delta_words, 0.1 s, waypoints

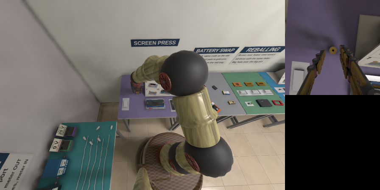R -47 746 508, -5 96 27, 98 -1 18, 41. Camera 1505, 0 85 53, 100 0 0

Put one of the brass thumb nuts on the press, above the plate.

R down 7 away 3
